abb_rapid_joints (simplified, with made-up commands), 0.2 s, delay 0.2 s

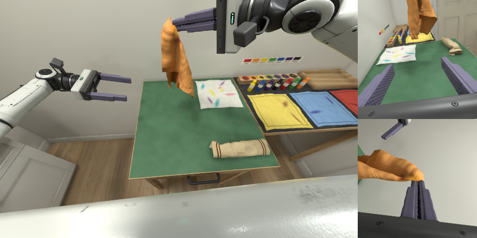R joints 86 55 -66 122 67 -40 -60, 535 -46 1209, 65 71 -27, 16 22 96, 2. L joints 61 44 -61 55 146 -83 -94, 554 174 992, -2 -98 -22, -100 2 0, 100. Torso joints 363. Base. Head -6 54. Camera 142 -7 1322, 58 -6 -81, -10 -100 0
T_ROB_R: MoveAbsJ [85.8,54.9,-66.2,122.2,66.6,-39.9,-59.5], v10, fine, tool0;
T_ROB_R: g_MoveTo 2.2;
T_ROB_L: MoveAbsJ [61.2,43.7,-60.8,54.9,146.4,-83.5,-93.7], v10, fine, tool0;
T_ROB_L: g_MoveTo 100.1;
Set_torso [363.5];
Set_base [0.0,0.0,0.0];
Set_head [-5.6,54.3];

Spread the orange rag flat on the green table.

T_ROB_R: MoveAbsJ [88.2,55.1,-68.8,121.4,67.4,-38.5,-76.8], v60, fine, tool0;
T_ROB_R: g_MoveTo 4.1;
Set_head [-5.8,54.4];
